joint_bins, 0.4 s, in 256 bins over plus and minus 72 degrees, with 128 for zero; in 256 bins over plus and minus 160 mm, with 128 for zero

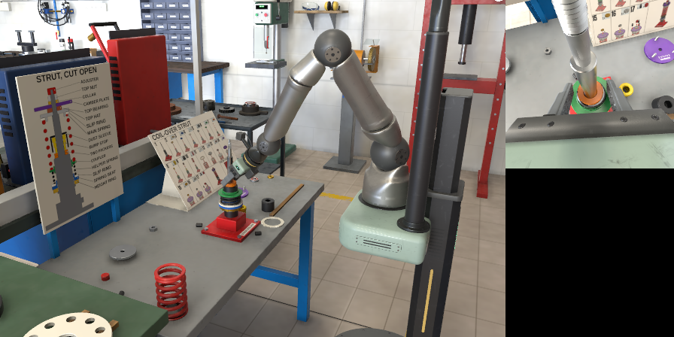R joints -50 29 -35 131 24 -17 8, 549 96 910, 70 -11 -71, -16 -99 0, 53. Torso joints 502. Base. Camera -172 1387 1483, 41 -84 -34, -90 -44 -1

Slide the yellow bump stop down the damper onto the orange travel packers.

118 120 123 139 132 124 124 124 128 128 128 128
